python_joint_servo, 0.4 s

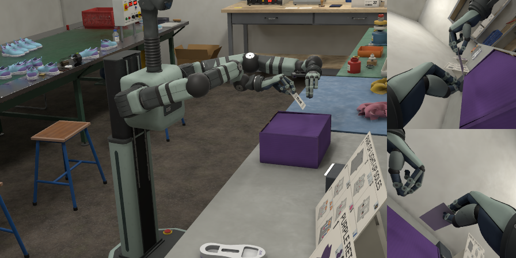R joints 107 -1 90 87 64 71 -25, 610 104 248, 79 7 -61, 61 6 79, 0, tips 13 33 104, 20 42 105, 6 42 104, -9 36 47. L joints 103 37 56 40 -37 -70 -56, 644 211 208, 16 -57 -80, -22 77 -59, 0, tips 12 -34 104, 20 -40 105, 5 -41 105, -8 -35 51. Torso joints 635. Base. Camera 1275 -1804 843, -47 81 -34, 87 48 -6
right.servo_j([1.863, -0.010, 1.569, 1.513, 1.125, 1.239, -0.439])
right.gripper.move(0.000)
right.move_thumb(0.013, 0.033, 0.104)
right.move_index(0.020, 0.042, 0.105)
right.move_middle(0.006, 0.042, 0.104)
right.move_ring(-0.009, 0.036, 0.047)
left.servo_j([1.790, 0.639, 0.973, 0.692, -0.639, -1.226, -0.981])
left.gripper.move(0.000)
left.move_thumb(0.012, -0.034, 0.104)
left.move_index(0.020, -0.040, 0.105)
left.move_middle(0.005, -0.041, 0.105)
left.move_ring(-0.008, -0.035, 0.051)
torso.move(0.635)
base.move(0.000, 0.000, 0.000)

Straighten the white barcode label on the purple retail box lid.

right.servo_j([1.863, -0.008, 1.567, 1.512, 1.122, 1.237, -0.440])
right.move_thumb(0.014, 0.041, 0.101)
right.move_index(0.018, 0.035, 0.103)
right.move_middle(0.005, 0.038, 0.102)
left.servo_j([1.787, 0.636, 0.975, 0.689, -0.638, -1.227, -0.982])
left.move_thumb(0.013, -0.038, 0.103)
left.move_index(0.020, -0.041, 0.105)
left.move_middle(0.005, -0.040, 0.105)
